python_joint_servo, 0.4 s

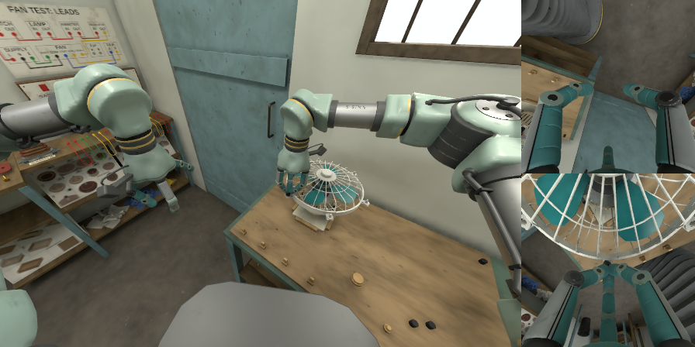R joints 107 15 -101 90 -105 101 41, 502 -25 212, 0 0 -100, -100 -1 0, 0, tips 0 -6 147, 7 4 147, -5 4 147. L joints 112 60 -89 127 -112 124 138, 363 278 270, 0 0 -100, -38 92 0, 102, tips 0 34 146, 29 -17 146, -95 -55 130. Torso joints 349. Base. Camera 110 13 593, 76 10 -64, 13 -99 0
right.servo_j([1.864, 0.263, -1.757, 1.575, -1.838, 1.760, 0.719])
right.gripper.move(0.000)
right.move_thumb(0.000, -0.006, 0.147)
right.move_index(0.007, 0.004, 0.147)
right.move_middle(-0.005, 0.004, 0.147)
left.servo_j([1.957, 1.050, -1.549, 2.213, -1.958, 2.162, 2.406])
left.gripper.move(0.102)
left.move_thumb(0.000, 0.034, 0.146)
left.move_index(0.029, -0.017, 0.146)
left.move_middle(-0.095, -0.055, 0.130)
torso.move(0.349)
base.move(0.000, 0.000, 0.000)

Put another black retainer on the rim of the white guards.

right.servo_j([1.940, 0.295, -1.746, 1.570, -1.798, 1.827, 0.696])
right.gripper.move(0.032)
right.move_thumb(0.000, -0.029, 0.147)
right.move_index(0.026, 0.014, 0.147)
right.move_middle(-0.025, 0.016, 0.147)
left.servo_j([1.957, 1.050, -1.548, 2.214, -1.958, 2.163, 2.408])
left.move_index(0.028, -0.016, 0.147)
